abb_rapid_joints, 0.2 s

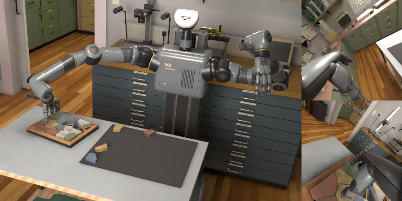R joints 78 76 -110 42 -75 104 -33, 460 -601 68, -2 -2 -100, -99 -15 2, 53, tips 16 -1 124, 28 93 126, 6 44 74, -13 40 66. L joints -14 84 64 134 91 -108 48, 370 401 384, 0 0 -100, -96 -29 0, 96, tips 17 13 122, 29 -106 123, 6 -107 125, -18 -107 121. Torso joints 606. Base. Camera 1947 373 990, -87 -25 -42, -30 95 6
T_ROB_R: MoveAbsJ [78.1,75.8,-110.2,42.1,-75.4,103.5,-33.3], vmax, fine, tool0;
T_ROB_R: g_MoveTo 52.9;
T_ROB_R: Set_thumb [16.2,-1.2,123.9];
T_ROB_R: Set_index [27.7,92.7,125.5];
T_ROB_R: Set_middle [5.6,43.7,74.3];
T_ROB_R: Set_ring [-13.1,40.1,65.7];
T_ROB_L: MoveAbsJ [-13.8,83.6,64.0,134.0,91.1,-107.8,48.4], vmax, fine, tool0;
T_ROB_L: g_MoveTo 96.0;
T_ROB_L: Set_thumb [16.9,12.7,122.0];
T_ROB_L: Set_index [29.1,-106.0,123.5];
T_ROB_L: Set_middle [5.6,-106.9,124.6];
T_ROB_L: Set_ring [-18.0,-107.0,121.0];
Set_torso [606.4];
Set_base [0.0,0.0,0.0];

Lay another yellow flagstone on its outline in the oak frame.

T_ROB_R: MoveAbsJ [82.2,77.2,-113.3,48.3,-76.3,102.0,-33.4], vmax, fine, tool0;
T_ROB_R: g_MoveTo 53.4;
T_ROB_R: Set_thumb [16.3,-2.1,123.8];
T_ROB_R: Set_index [27.4,93.2,125.5];
T_ROB_R: Set_middle [5.6,43.9,74.9];
T_ROB_R: Set_ring [-13.3,40.0,65.9];
T_ROB_L: MoveAbsJ [-13.8,83.6,64.0,133.9,91.1,-107.8,48.3], vmax, fine, tool0;
